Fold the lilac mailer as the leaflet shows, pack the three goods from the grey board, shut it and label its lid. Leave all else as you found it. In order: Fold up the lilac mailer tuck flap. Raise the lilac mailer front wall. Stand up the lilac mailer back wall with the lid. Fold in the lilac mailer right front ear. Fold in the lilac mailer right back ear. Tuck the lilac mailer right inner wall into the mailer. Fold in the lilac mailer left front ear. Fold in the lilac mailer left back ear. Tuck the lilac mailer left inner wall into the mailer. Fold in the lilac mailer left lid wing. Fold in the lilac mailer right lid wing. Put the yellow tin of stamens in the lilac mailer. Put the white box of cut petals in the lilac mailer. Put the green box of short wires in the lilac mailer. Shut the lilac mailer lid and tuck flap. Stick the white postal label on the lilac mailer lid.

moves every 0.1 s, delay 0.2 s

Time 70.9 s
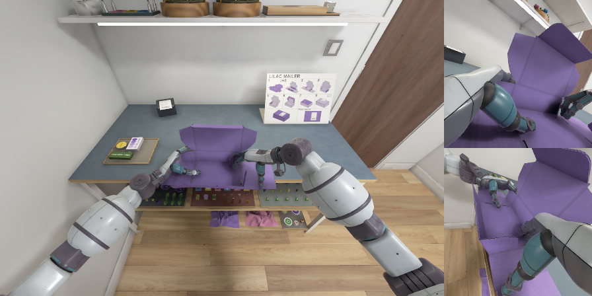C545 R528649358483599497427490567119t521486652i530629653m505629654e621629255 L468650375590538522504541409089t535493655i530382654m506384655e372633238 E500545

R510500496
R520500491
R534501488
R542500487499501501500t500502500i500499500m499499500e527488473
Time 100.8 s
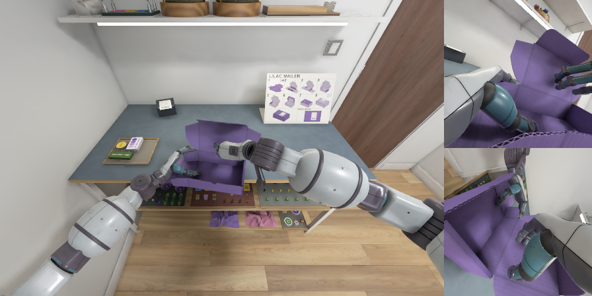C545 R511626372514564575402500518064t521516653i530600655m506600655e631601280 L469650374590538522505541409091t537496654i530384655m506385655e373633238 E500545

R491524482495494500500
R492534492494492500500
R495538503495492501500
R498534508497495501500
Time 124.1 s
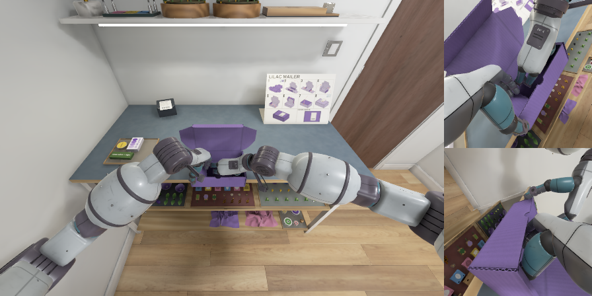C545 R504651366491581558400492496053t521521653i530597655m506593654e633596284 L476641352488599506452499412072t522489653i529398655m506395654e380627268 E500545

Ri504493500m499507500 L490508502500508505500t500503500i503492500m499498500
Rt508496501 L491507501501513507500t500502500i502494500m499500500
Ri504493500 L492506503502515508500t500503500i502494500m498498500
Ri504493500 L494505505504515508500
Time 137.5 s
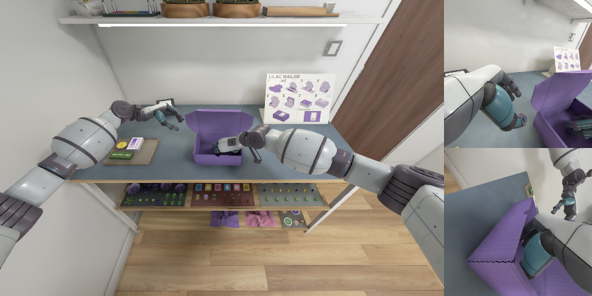C545 R504651398493581558400493497055t521521654i530596655m506597655e620590300 L443623419572570497484512402044t521474653i530409654m506409655e368598288 E500545

Rt506497500 L508510527491492495500
L515511522496496498500e517499517
L513509514e510499510
hold
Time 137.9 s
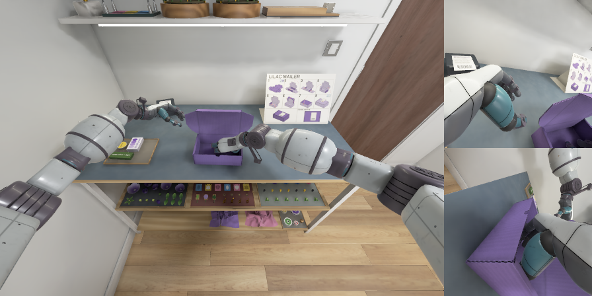C545 R504651398492581558400493496055t521520653i530595655m506597655e620590300 L444625428579561496496499400045t521475653i530409655m506409655e375598294 E500545

Rt506496501i503508501
hold
hold
hold
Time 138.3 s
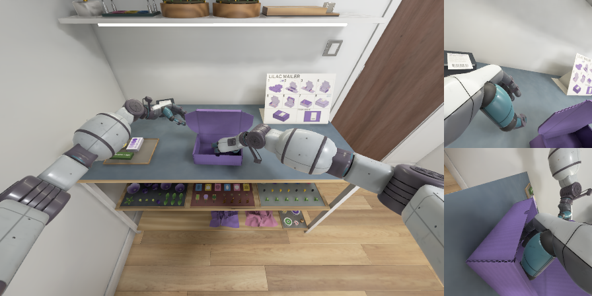C545 R504651398492581558400493496055t521520653i530595655m506597655e620590300 L448627431579561497497498400045t521475653i530409655m506409655e377597297 E500545

Rt506496500
L499504503
hold
Rt506496500
Ri503509501
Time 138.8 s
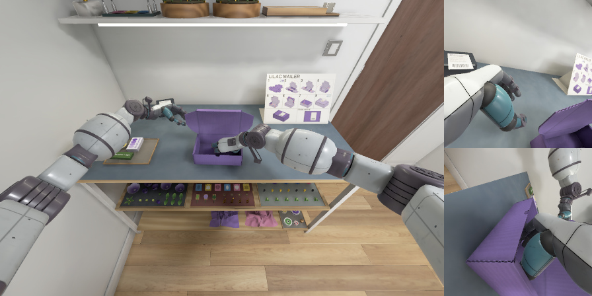C545 R504651398492581558400493496055t521520653i530595655m506597655e620590300 L448627431579561497497498400045t521475653i530409655m506409655e377597297 E500545

Rt506495501
L503503502
R500519501 L510504503500501500500
R500520502 L518505501500502500500
R501521502 L525505498499504500500
R501522502t507496501i504510501 L523505490499504500500
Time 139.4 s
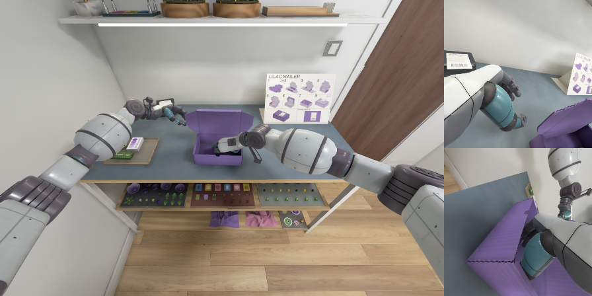C545 R504651398493581558400493496056t521520653i530595655m506597655e620590300 L451627431579561496496498400045t521475653i530409655m506409655e379598298 E500545

R501522502 L513505478
Ri504510501 L503507472500499500500e476504475
Ri504510501 L502507476501498499500t500501501e478503478
Rt507495500 L504505485501499499500e487503485
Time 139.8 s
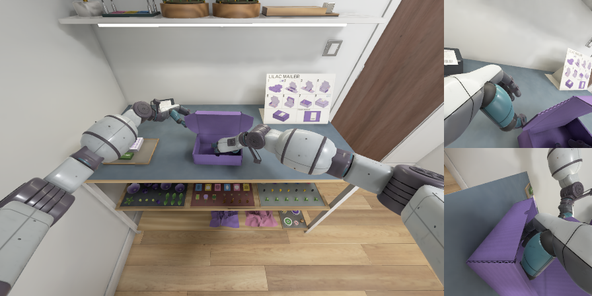C545 R504651398493581558400493497055t521520653i530596655m506597655e620591300 L458628423578562493493498400045t521474653i530409655m506409655e374600292 E500545

Ri504511501 L504506494t501505501
Lt501507501
Rt508495501 Lt502508501
Lt502509501
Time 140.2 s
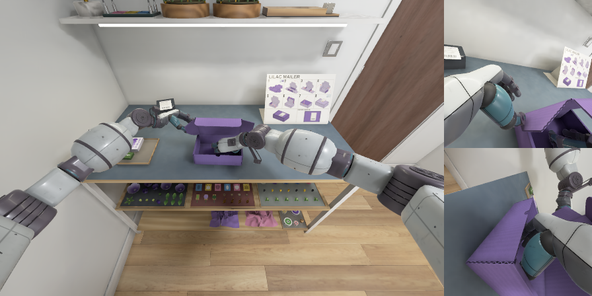C545 R504651398492581558400493496056t521520653i530595654m506597655e620591300 L459629417579562496495500400041t520470653i530409655m506409655e371601289 E500545

Ri504511501 Lt502509501
Lt502510501
Ri504512501 Lt502510501
Lt502510501
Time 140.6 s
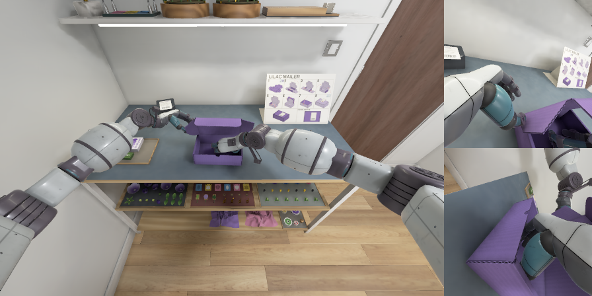C545 R504651398493581558400493497056t521520653i530595654m506597655e620591300 L459629417579561495494500400043t521472653i530409655m506409655e371601289 E500545

Ri505512501 Lt502510501
L502504502t502509501
L505504497500499500500
L511502492
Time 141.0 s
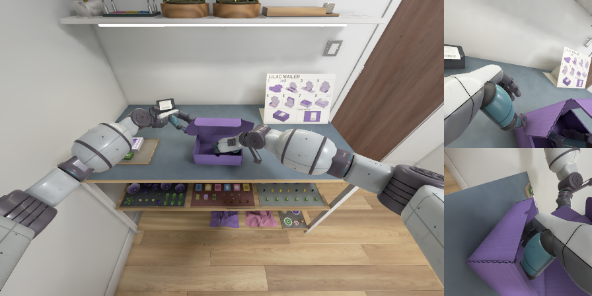C545 R504651398493581558400493496056t521520653i530595654m506597655e620591300 L459629417579561495494500400046t521475653i530409655m506409655e371601289 E500545

Ri504513501 L519497493501498500500
L526491497501497499500t501501500i500501500m500501500
L526490504t501496500
L523491509500500500500t501487498i499506499m500503499
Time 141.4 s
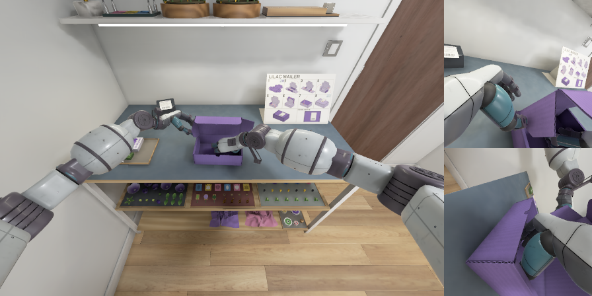C545 R504651398493581558400493497056t521520653i530595654m506597655e620591300 L465628414579561498497501400051t521480654i530409655m506409655e370601287 E500545

Rt508494500 L517495510t502478496i499511498m500506498
L513498507t503477495i500513497m500508498
L509499506499500500500t502489498i500506499m500504499
L507498506t501495499i500505499m500504500
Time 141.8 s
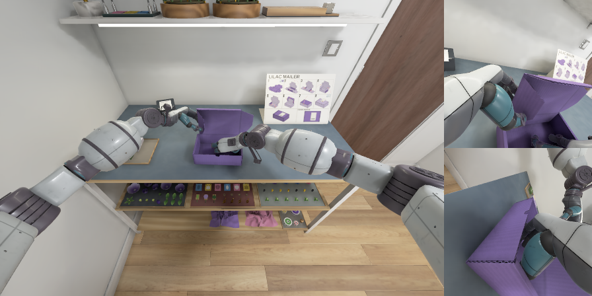C545 R504651398493581558400493497056t521520653i530596654m506597655e620591300 L473624415579561499497502400035t520469652i529414654m506412654e373601291 E500545

Ri504514501 L504499506t501497500i500505500m500503500
L503501505t501495499i500506499m500504500
Lt502492499i500506499m500504500
Rt509494501 Lt502490498i500506499m500505500
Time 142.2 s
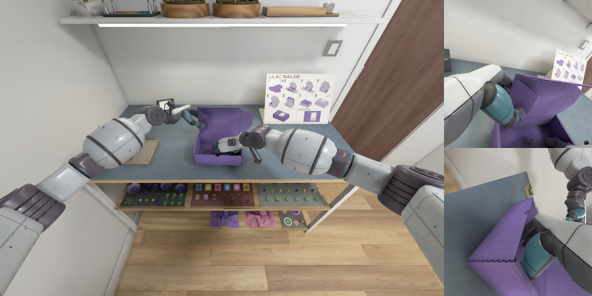C545 R504651398492581558400493496056t521520653i530596654m506597655e620591300 L476622416579561498497501400019t521459650i529421652m506419653e375600293 E500545

Lt501496500i500503500m500503500
Lt501491498i500506499m500503500
Rt509493501 Li500506498m500502499
Lt501495499i500505499m500503500
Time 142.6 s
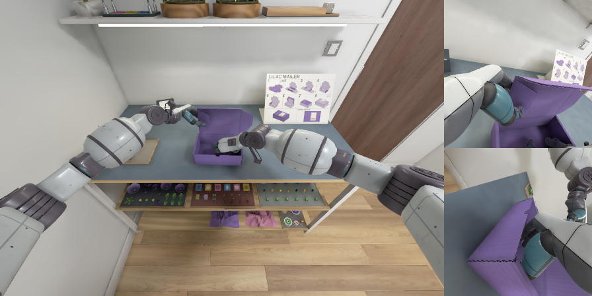C545 R504651398492581558400493496056t521520653i530596655m506597655e620591300 L476622417579561498497501400010t521455650i529425652m506424653e375600293 E500545

hold
hold
Rt509493501i504514501 Lt500496499i500504499m500502500
hold
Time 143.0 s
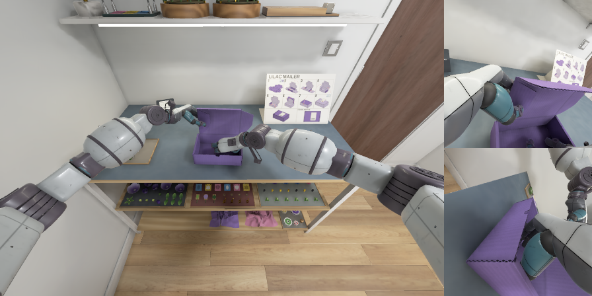C545 R504651398492581558400493496056t521520653i530596655m506597655e620591300 L476622417579561498497501400005t522453651i529428652m506427653e375600293 E500545

Lt500495499m500502500
Rt509492501 Li500504500
Ri504515501 Lt500497500i500503500
L499504502
L498504501t500498499i500502499
L498504500t500500499i500500499m500499500
L497504501t500499500m500501500
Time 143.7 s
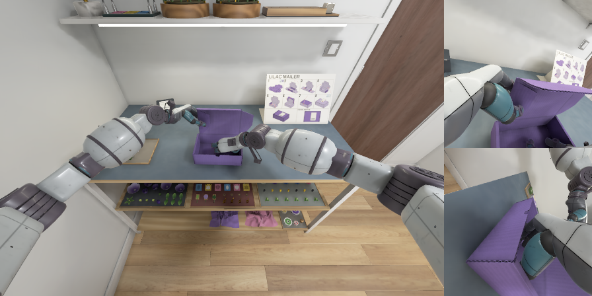C545 R504651398493581558400493496056t521520653i530596655m506597655e620591300 L476621416579561499497501400004t521453651i530429653m506428653e375600293 E500545

Rt509491501 L496504501500500501500t500499500m500500499
Ri504513500 L496504501t500499500i500501500m500500499
L496504500500499501500t500499499i500499500
L495504500500499502500t500501499i500498500m500498500
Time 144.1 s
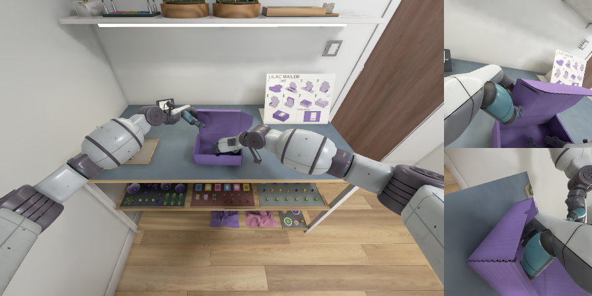C545 R504651398492581558400493496056t521520653i530597655m506597655e620591300 L475622415578562499497502400007t522455652i530427653m506427653e373600292 E500545

Ri504512501 L495503501500499502500t500506499i500493500m500493500e493494498
Rt508490501 L495503501500499502500t500503499i500496500m500496500
Ri504512501 L495503501500500502500t500506500i500493500m500492500
Ri504512501 L492503502500500502500t500505501i500496501m500496501
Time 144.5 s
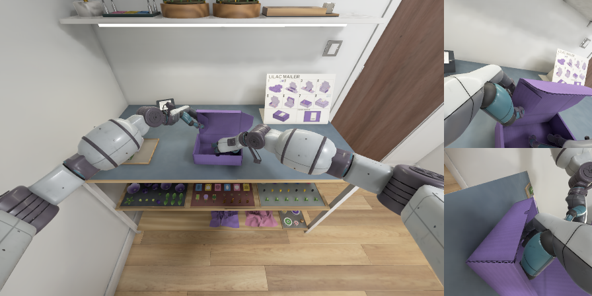C545 R504651398493581558400494497056t521520653i530597655m506597655e620591300 L473622414577564500498502400017t521460651i530422653m506422653e371598290 E500545

L487503503500500503500t500511502i500491501m500493501
L482502504500500505500t500510502i500494501m500496501
L477502506500500506500t500510501i500492501m500494501
Rt507491500i504512500 L475501495503502507500t500503500i500497500m500498500
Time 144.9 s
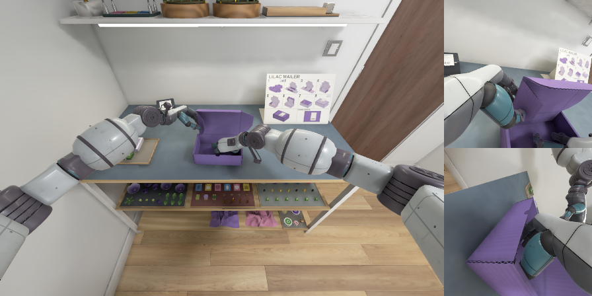C545 R504651398493581558400494497056t521520654i530597655m506597655e620591300 L469622414574567501499503400033t521468652i530414654m506415654e368596289 E500545

L473501474509505506500t500503500i500495500m500495500
L473500459514507505500t500501500i500498500m500497500
Ri504511501 L472500454515508505500t500503500i500497500m500496500e460488451
R501516501 L478500459514509506500t500503500i500498500m500497500e466484458
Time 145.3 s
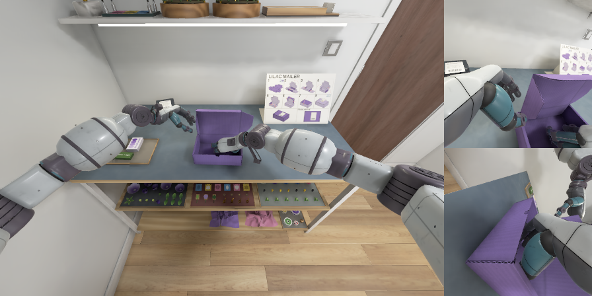C545 R504651398493581558400494497057t521520653i530597654m506597655e620590300 L459621408568573504495510401043t521474653i530409654m506411654e361594283 E500545

R501505501i504511501 L486501468513510507500i500499500e476486469
R501489498499501498500 L496502480512512508500e487491483
R502468494500503498500t505496500i502505500 L504502489510512510500
R511455490501504499500t498503500i498494500 L510501494509512511500
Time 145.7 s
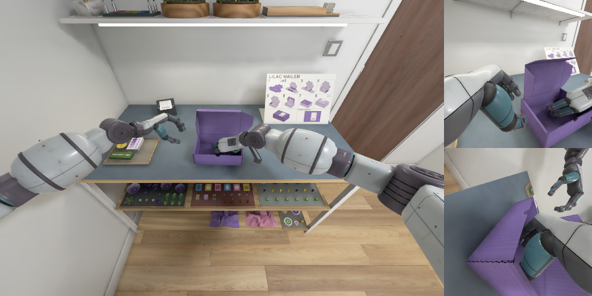C545 R504650397494582557400495497066t525514654i532605655m506597655e621589299 L449620389561578513478533408050t521477653i530406654m506407654e346587263 E500545

R525459485502504498500t494507500i497490500 L513501495509512511500
R535471487501505498500t494504500i497500499m500498500 L513503497509512512500
R538479492498507502500t496505500i498501499 L513502499509512512500
R533487497495509506500t499504500i499499500m500498500e523489481 L512503499509512512500t500501500i500499500m500499500
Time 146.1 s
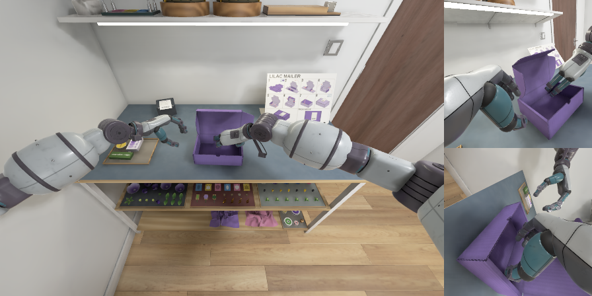C545 R510635393499581559400497502064t525515654i532602655m506597655e628584296 L452621387551584515460540418051t521477653i530406654m506406654e347587265 E500545

R523493501492510510500i500495500 L512504498509512512500
R515496502490510512500t500504500i500495500 L511503498509512511500
R514498502490510512500i500495500 L511503498509511511500
R514497503490510512500i500495500m500499500 L511503498509511512500
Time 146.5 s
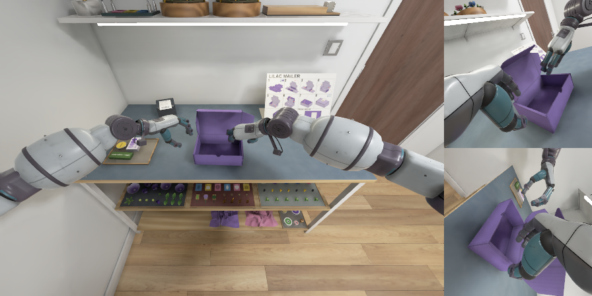C545 R524627391498585552402487517056t522520654i530599655m506594654e638580287 L457622386537590521436541435052t521478653i530406654m505406654e350587270 E500545

R513496503490510512500i500499500 L512502498509512512500
R513497503490511512500t500508498i500496499m500496499 L511503498509512512500
R513498503491511513500t500501500i500499500m499500500 L511503498509511512500
R513497503491510513500t500506499i500495500m500498500 L511503497509511512500t501501500i500499500m500499500
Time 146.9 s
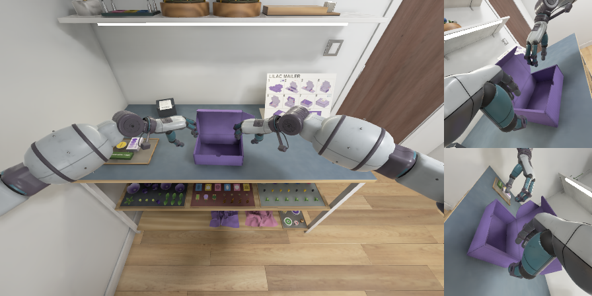C545 R530625391489591540410474535052t522522654i530595655m506594654e641580283 L461623385525592529419537454052t521478653i530405654m505406654e352587275 E500545

R513498503491510512500t500497501i500499501m500501501 L511503497509512512500
R514497503491510512500t500499500 L511502497509512511500
R513498503490510512500t500497500i500501500 L512503497509511511500t500501500
R513497502490510513500m500499500 L512503498509511512500m500499500e506495512
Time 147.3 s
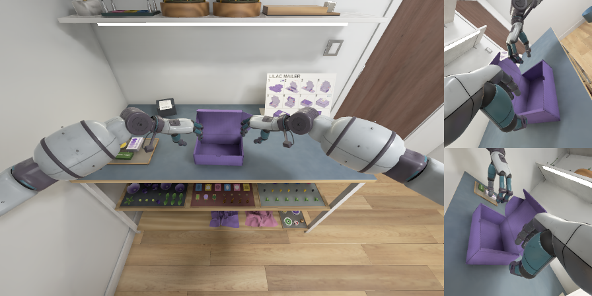C545 R535624392477593530423464552046t522526653i530592655m506592655e644581278 L466623385515591539407526474054t522479653i530405654m505405655e355587279 E500545

R513497502491511513500 L512503498509511512500
R514497503491511512500i500499500 L514505499509512512500t500501500
R514499502490510512500e507498491 L517510501509512511500
R514498504490510512500 L522518508507510507500i500499500
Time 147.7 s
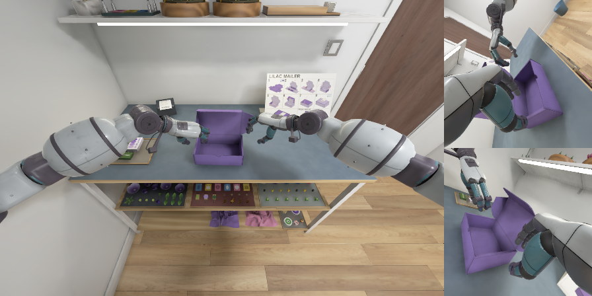C545 R540622393463591521440460569048t522524653i530592655m506592655e646582274 L471624384507586550401512493055t522479653i530405654m505404655e358585284 E500545

R513498506491510512500 L528528517504507502500
R511500509490510512500t500501501 L528536524501504499500
R510502514489510511500 L523542525500502498500
R507503519489510511500t500501500 L515541520
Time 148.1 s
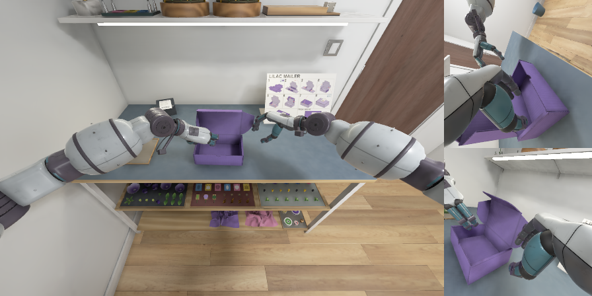C545 R545620394450585514459462583047t522524653i530591655m506592655e648582272 L481633390507582557400504507056t521480653i530404654m505404655e368591292 E500545

R505503523488511510500 L506537513500500499500e514514504
R504504525488511510500 L501530507e508509500
R504504527488510510500 L499524502
R504505527488510510500 L500519500
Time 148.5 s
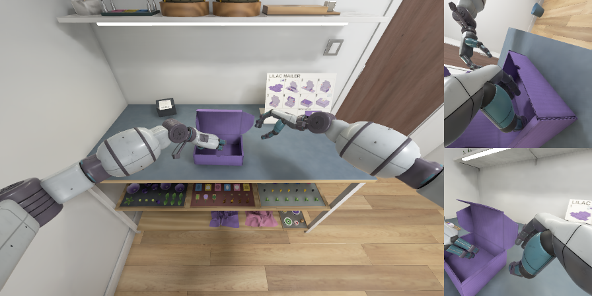C545 R548621403438578508478473594046t522525653i530591655m506592655e644584276 L487650397509582556401505509056t521480653i530404654m505404655e375597294 E500545

R504507527488510509500 L499522500
R503508530488510509500e486502518 L498523501
R500509534488511509500e484501520 L498523502t504500501
R494510532491509507500e482503520 Lt506500501i503499501
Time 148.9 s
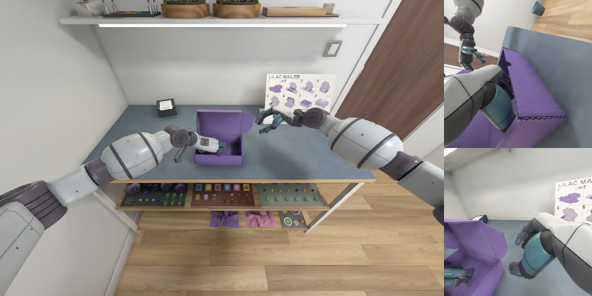C545 R549623415427568504495488599046t522525653i530591655m506592655e637587285 L487653399510581558401507508056t518481653i527405654m505404655e376600295 E500545

R487510527496504503500e481504519 Lt507500501i505499501
R487508519499502501500 Lt508500501i505499502
R493505510 Lt509500501i506499502
R499502505 Lt510500501i505498502
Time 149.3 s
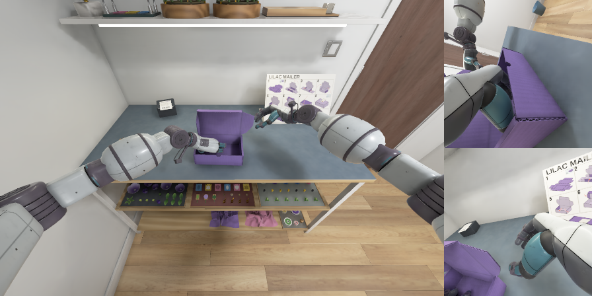C545 R546625426421562504505499600046t522525653i530591655m506592655e630589293 L487653398511581558401507508056t517480653i527405654m505404655e376600294 E500545

R501501504500500499500 Lt510500501
L499523502t511500501i505498501
R500502504 Li506497501
Lt512499501
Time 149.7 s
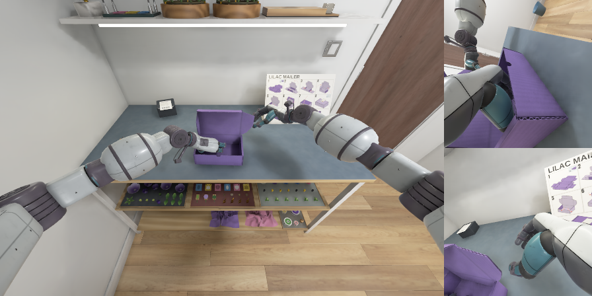C545 R545626427422562505506499600046t522525653i530591655m506592655e629588293 L487652398511580558401508508056t518480653i528405655m505404655e376600294 E500545

Li506497501
R501503505 Lt512500501i506497501
R501504506 Li506497501
Lt512500500
Lt513500500
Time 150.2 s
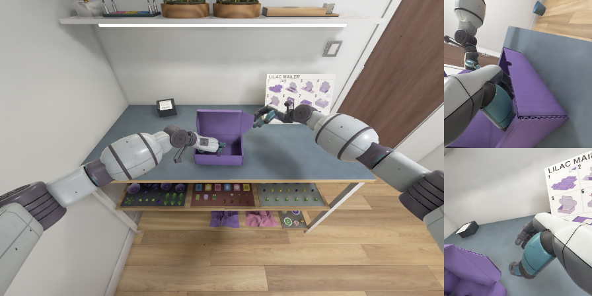C545 R545626427422562505506499600046t522525653i530591655m506592655e629588293 L487652399511580559401507508055t519480653i529405655m505404655e376600294 E500545

R500502504
hold
R496503504 Lt513500500
R488505504499499500500 Li505496500
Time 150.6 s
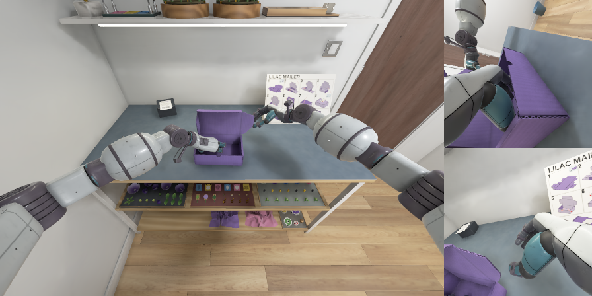C545 R545626427422562505506499600046t522525653i530591655m506592655e629588293 L487652399511580559401508509056t520480653i530404655m505404655e376599294 E500545

R481506499498498500500
R479507491497497500500
R483507480 Lt513500501
R488508471500500500500e519497483 Lt514500501
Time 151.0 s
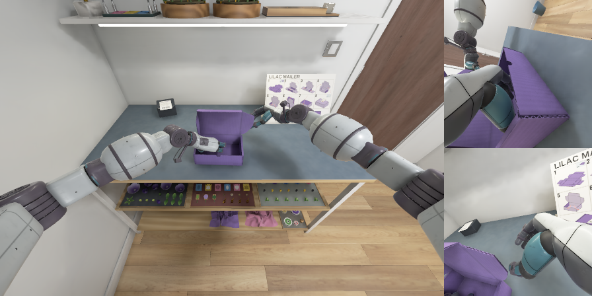C545 R539627426422562502504501600046t522525653i530591655m506592655e627589294 L487652399511580559401507508056t520480653i530404654m505404655e376599294 E500545

R486505469502502501500e520495482 Li505497502
R478501475502503501500t501498501e513497487
R471495487502503500500t502495501i500499500m500499500
R467490502501502500500 Li504495501
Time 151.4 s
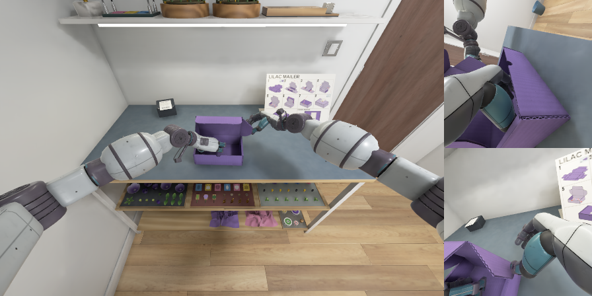C545 R533628414422562504505499600041t520530652i530591655m506592655e633588289 L487652399510580559401507508056t521481653i530405654m505404655e376599294 E500545

R471488511t503499501i500497500m500496500
R479493511t502506499i500497499m500498499 Li504495501
R487498509499500500500t502513498i500493499m500497499 Li504495501
R491499508t502506499i500498499m500500499 Lt514500500
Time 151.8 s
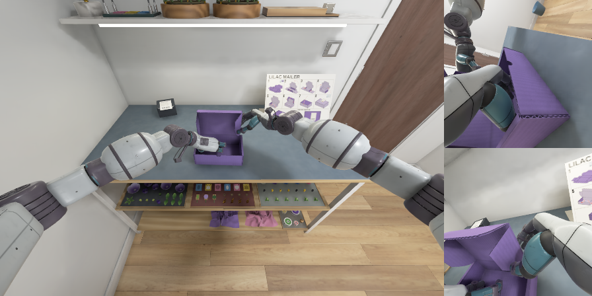C545 R521623413422562507507497600041t520527653i530589655m506589655e630589292 L487652399511580559401507509056t521480653i530404655m505404655e376599294 E500545

R493498508t502504500i500498500m500499500
R495499507m500499500
R497501506
Rt502503500i500498500m500498500 Li503495501
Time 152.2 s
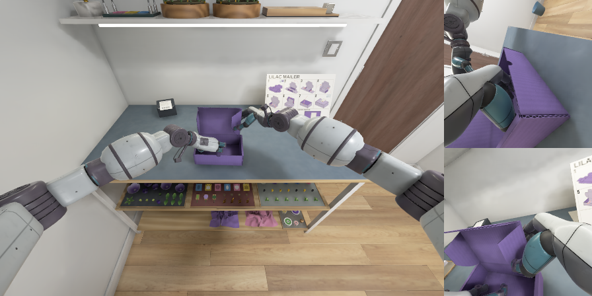C545 R517621415422562507507498600033t520533652i530585654m506588654e628589294 L487652399511580559401507509056t521480653i530404655m505404655e376599294 E500545

hold
Rt502503500i500498500m500498500
Rt502503500
Rt502503500i500499500m500498500
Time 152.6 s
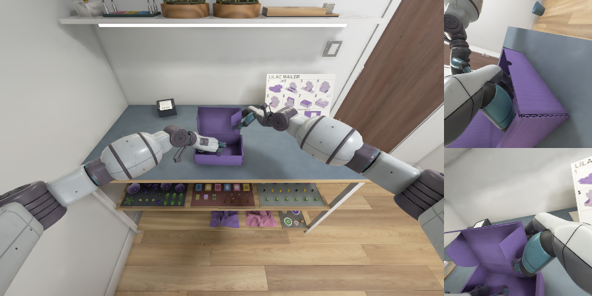C545 R517621415422562507507498600030t520534653i530584654m506586654e627589294 L487652399511580559401507509056t521480653i530404655m505404655e376599294 E500545

Rt501503499i500498500
Rt501503499
Rt501503499m500499500
hold
hold
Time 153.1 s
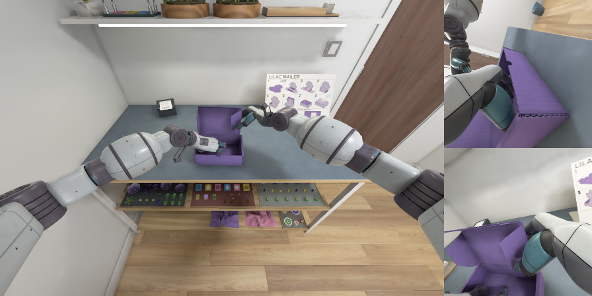C545 R517621415422562507507498600027t520536652i530582654m506584654e627589294 L487652399511580559401507509056t521480653i530404655m505404655e376599294 E500545

Ri500499500 Lt515501500
Rt501503500 Li503494501
hold
Rt501504500i500498500m500499500
Rt501505499i500497499m500498500
Rt501506499i500496499
Rt501507499i500495499m500498500
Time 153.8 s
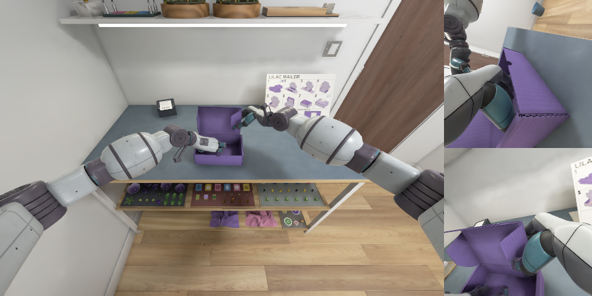C545 R517621415422562507507498600025t521537653i530581654m506583654e627589294 L487652399511580559401507510056t521480653i530404655m505404655e376599295 E500545

R500504503t501508498
Rt501508498i500495499m500497499 Lt514501501
R500504503t501508498i500494499
R500504503499499500500m500497499
